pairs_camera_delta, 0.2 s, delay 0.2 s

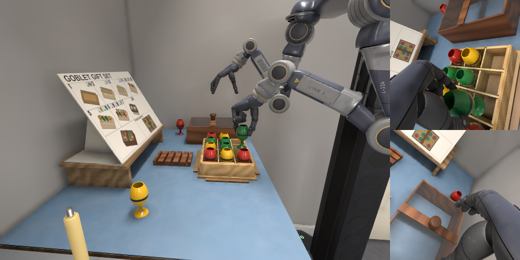R 151 -195 973, 1 95 31, -100 -2 9, 96, tips 15 -12 123, 21 106 124, 4 106 125, -13 107 122, -28 104 102. L 176 1 707, -10 97 21, 64 23 -73, 26, tips 15 -18 125, 15 -73 125, 7 -45 63, -10 -42 56, -22 -42 51. Base. Camera 364, -1 -95 -30

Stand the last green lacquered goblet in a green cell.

R: position x=+0 y=+0 z=+0 thumb thumb_x=+0 thumb_y=+0 thumb_z=+0 | L: position x=+0 y=+10 z=+4 rotation rx=+0.0 ry=+0.4 rz=+0.1 grip=-15 thumb thumb_x=+1 thumb_y=-12 thumb_z=-2 index index_x=+1 index_y=+12 index_z=-2 middle middle_x=+0 middle_y=+0 middle_z=+0 ring ring_x=+0 ring_y=+0 ring_z=+0 little little_x=+1 little_y=+0 little_z=+0 | base forward=+0 left=+0 turn_left=+0.0
